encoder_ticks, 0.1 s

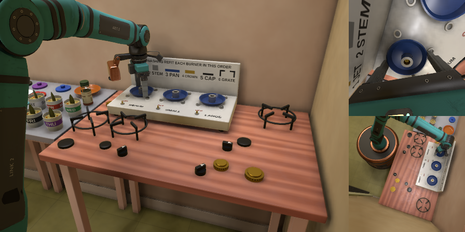R joints -17 17 92 0 71 -133, 779 225 70, 0 0 -100, -49 -87 0, 102. Camera 45 -569 522, 67 56 -48, 63 -77 -2
1850,2239,3094,2048,2856,533,102

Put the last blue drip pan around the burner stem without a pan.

1850,2240,3094,2048,2855,534,110
